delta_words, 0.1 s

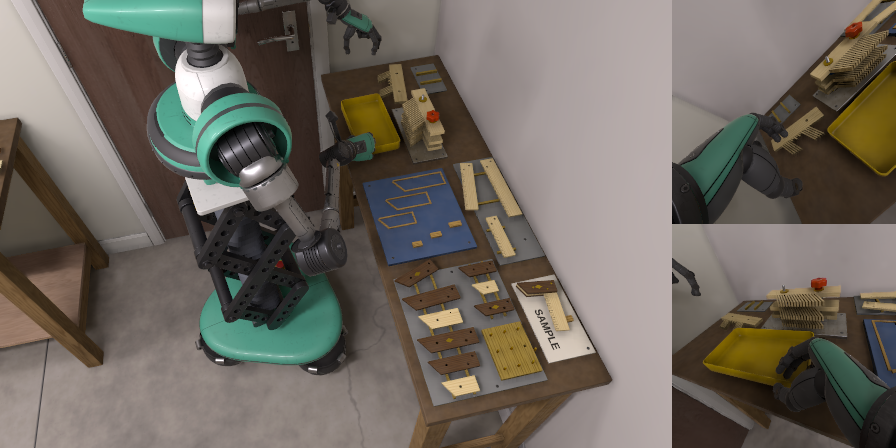R 14 1143 1142, -18 69 70, 97 0 25, 13, tips 16 34 123, 23 62 124, 6 62 124, -10 40 66, -21 39 59. L 37 1032 1439, -1 100 0, -100 -1 0, 67, tips 15 -6 124, 24 -88 125, 7 -88 125, -10 -40 66, -21 -39 60. Base. Camera 2033, -3 81 59, 100 4 0

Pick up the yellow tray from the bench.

R down 10 tipaway 0 close 5t501508498i500496499m500496499r500501499l500500499 L right 0 close 1t500500500i500500500m500500500r500500500l500500500 B500500500
